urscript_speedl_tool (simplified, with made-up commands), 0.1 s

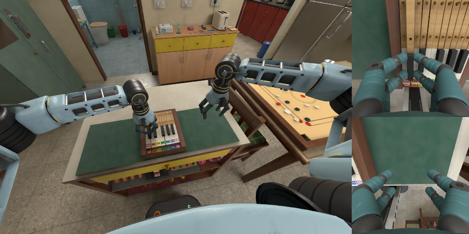R 166 412 359, 0 100 0, 98 0 21, 59, tips 18 -38 131, 19 38 131, -19 38 131, -19 -38 131. L -133 467 308, -1 100 4, 98 0 21, 7, tips 19 12 130, 19 -12 130, -19 -12 131, -19 12 130. Base. Camera 1375, 0 78 63, 100 0 0

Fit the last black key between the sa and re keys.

right: speedl(in_tool([0.000, 0.000, 0.000, 0.00, 0.00, 0.00]), a=5)
right: rq_move(120)
right: set_thumb([0.000, 0.000, 0.000])
right: set_index([0.000, 0.000, 0.000])
right: set_middle([0.000, 0.000, 0.000])
right: set_ring([0.000, 0.000, 0.000])
left: speedl(in_tool([0.000, -0.001, 0.015, 0.00, 0.00, 0.00]), a=5)
left: rq_move(255)
left: set_thumb([0.000, 0.000, 0.000])
left: set_index([0.000, 0.000, 0.000])
left: set_middle([0.000, 0.000, 0.000])
left: set_ring([0.000, 0.000, 0.000])
set_base([0.000, 0.000, 0.00])
